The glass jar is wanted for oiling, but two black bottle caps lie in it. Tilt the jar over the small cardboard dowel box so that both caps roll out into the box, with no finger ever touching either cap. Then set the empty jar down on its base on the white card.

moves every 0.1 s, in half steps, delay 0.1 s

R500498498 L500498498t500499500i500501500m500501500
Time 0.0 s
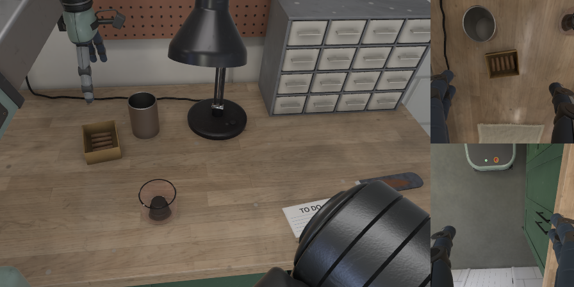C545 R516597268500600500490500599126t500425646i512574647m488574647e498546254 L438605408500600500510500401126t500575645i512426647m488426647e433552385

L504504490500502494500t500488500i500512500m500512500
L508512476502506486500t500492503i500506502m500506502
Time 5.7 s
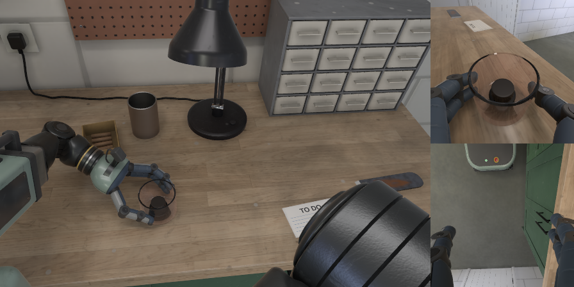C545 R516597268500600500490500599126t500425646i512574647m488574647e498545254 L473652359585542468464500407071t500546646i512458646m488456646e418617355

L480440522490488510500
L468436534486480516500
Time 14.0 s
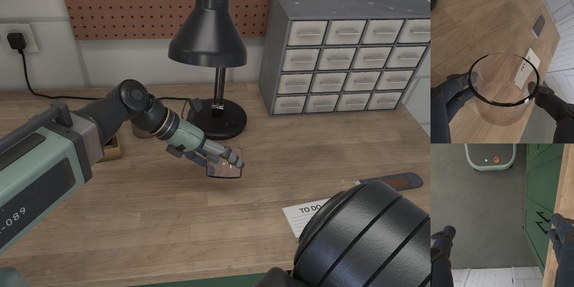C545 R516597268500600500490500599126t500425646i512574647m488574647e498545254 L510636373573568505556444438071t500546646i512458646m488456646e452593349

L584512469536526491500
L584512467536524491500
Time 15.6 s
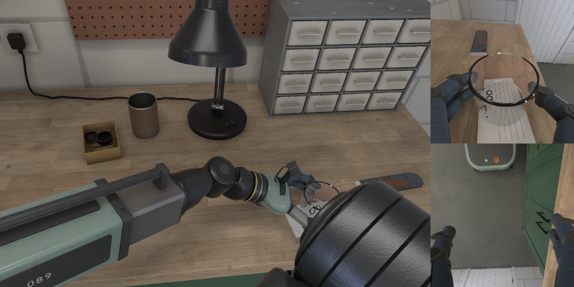C545 R516597268500600500490500599126t500425646i512574647m488574647e498546254 L558648355590543507508499400071t500546646i512458646m488456646e484615336

L500514498
hold
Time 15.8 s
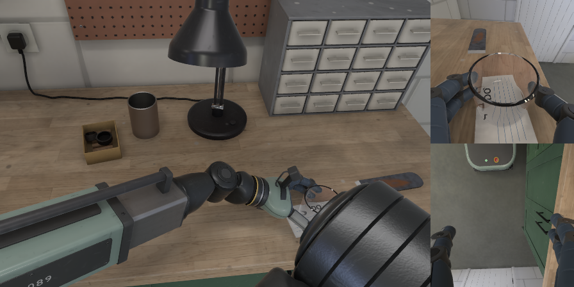C545 R516597268500600500490500599126t500425646i512574647m488574647e498545254 L559651355590542507508500400071t500546646i512458646m488456646e485617336

hold
L500502500500500500500
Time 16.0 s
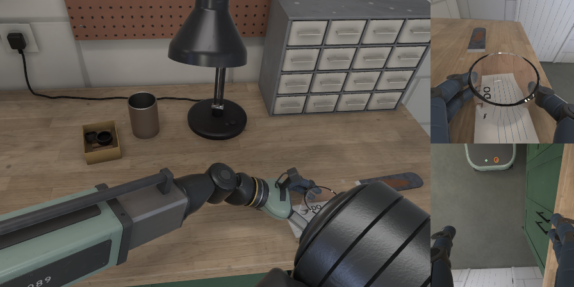C545 R516597268500600500490500599126t500425646i512574647m488574647e498545254 L559651355590542507507500400071t500546646i512458646m488456646e485618336

hold
hold
Lt500490499i500508500m500509500
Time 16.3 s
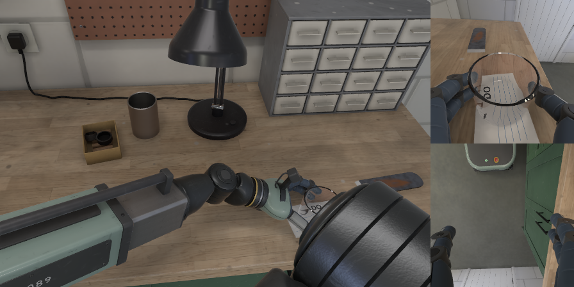C545 R516597268500600500490500599126t500425646i512574647m488574647e498546254 L559651355591542507507500400071t500546646i512458646m488456646e485618336

Lt500496500i500503500m500503500
Lt500501500i500499500m500499500
Lt500503500i500497500m500497500
Lt500505500i500495500m500495500
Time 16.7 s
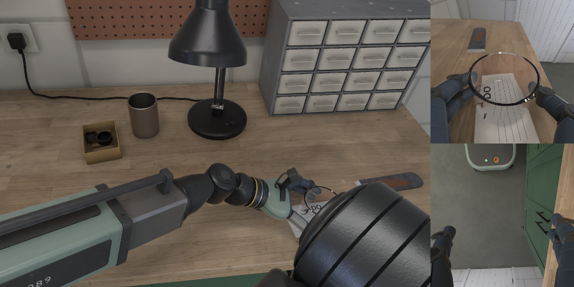C545 R516597268500600500490500599126t500425646i512574647m488574647e498546254 L559651355590542507507500400073t500547645i512457647m488456646e485618336

Lt500515500i500483500m500484500
Lt500512500i500485500m500487500
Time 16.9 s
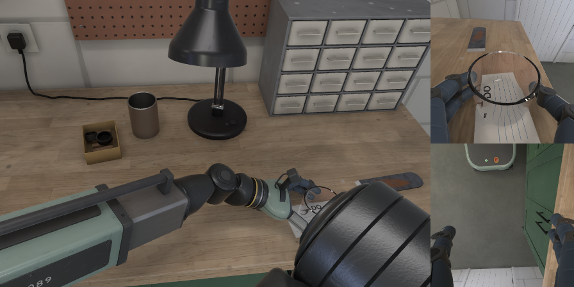C545 R516597268500600500490500599126t500425646i512574647m488574647e498546254 L559652355590542507507500400078t500549645i512455647m488453647e485618336

hold
Lt500501500
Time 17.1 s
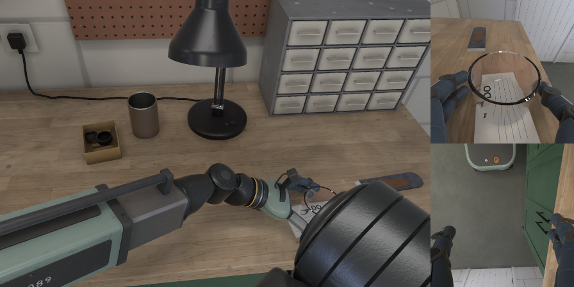C545 R516597268500600500490500599126t500425646i512574647m488574647e498545254 L559652355590542507507500400099t500559646i512444647m488443647e485618336

Li500499500
hold
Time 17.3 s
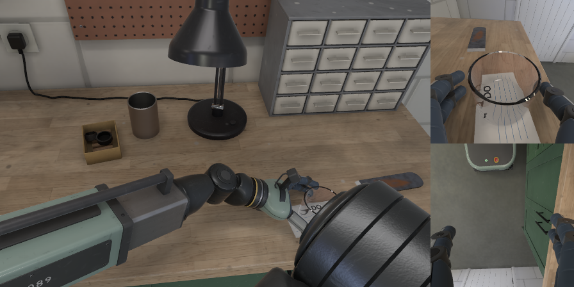C545 R516597268500600500490500599126t500425646i512574647m488574647e498545254 L559652355590542507507500400103t500561646i512441647m488441647e485618336

hold
L498496498
L490490498
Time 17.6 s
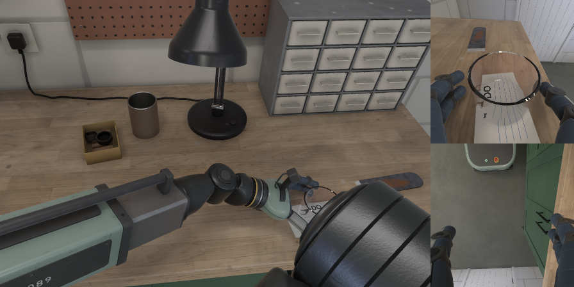C545 R516597268500600500490500599126t500425646i512574647m488574647e498545254 L559652355590542507507500400102t500560646i512440647m488441647e485618336

L478480496
L460466495
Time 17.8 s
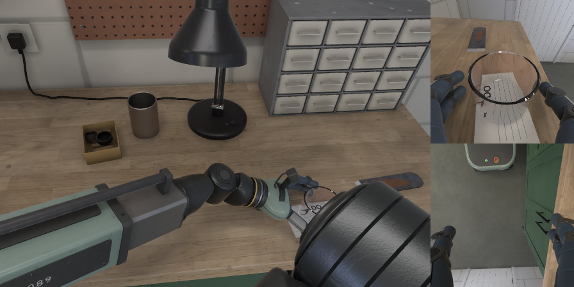C545 R516597268500600500490500599126t500425646i512574647m488574647e498545254 L558651355590542507507500400103t500560646i512440647m488441647e484618336

L448450493
L440434493
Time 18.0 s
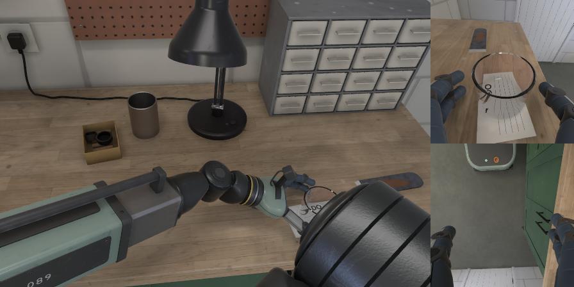C545 R516597268500600500490500599126t500425646i512574647m488574647e498545254 L555649355590542507508500400103t500560646i512440647m488441647e481616335

L438422495
L446424495
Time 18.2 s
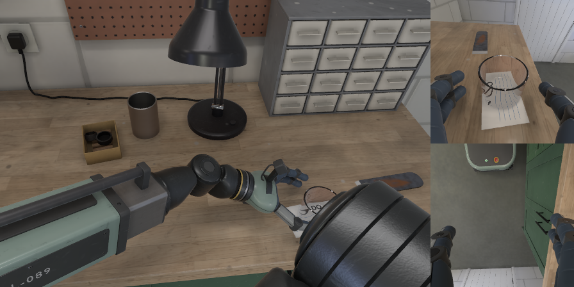C545 R516597268500600500490500599126t500425646i512574647m488574647e498546254 L550643355590542507508500400103t500560646i512440647m488441647e476611334

L458436495
L476460496
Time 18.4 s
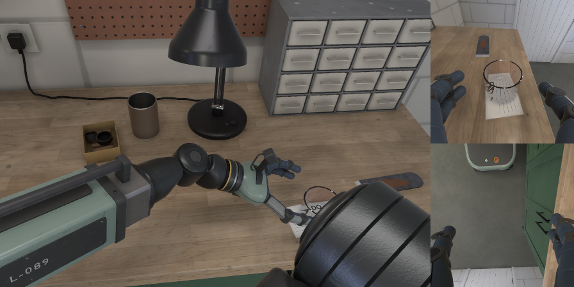C545 R516597268500600500490500599126t500425646i512574647m488574647e498546254 L544636354590542507508500400103t500560646i512440647m488441647e471605333

hold
hold
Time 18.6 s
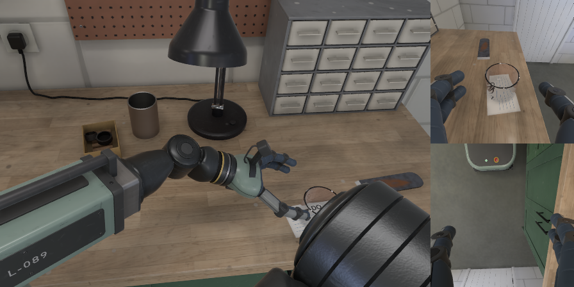C545 R516597268500600500490500599126t500425646i512574647m488574647e498546254 L541632354590542507508500400103t500560646i512440647m488441647e468601333

hold
hold
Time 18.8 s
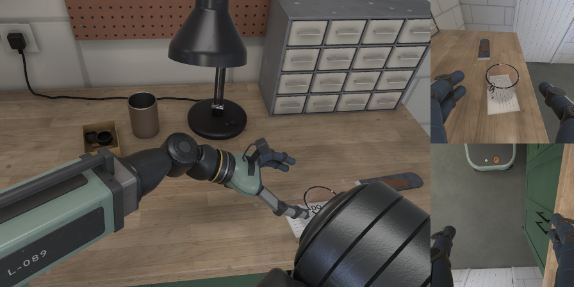C545 R516597268500600500490500599126t500425646i512574647m488574647e498546254 L541631354590542507508500400103t500560646i512440647m488441647e468601333

hold
hold
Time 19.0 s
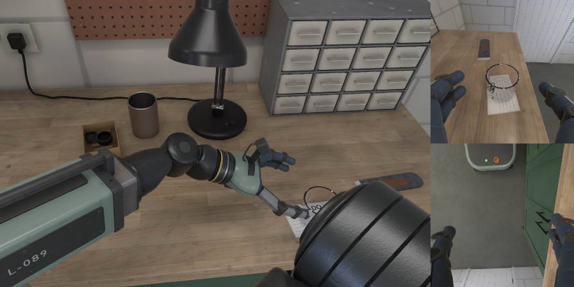C545 R516597268500600500490500599126t500425646i512574647m488574647e498545254 L541631354590542507507500400103t500560646i512440647m488441647e468601333

hold
hold
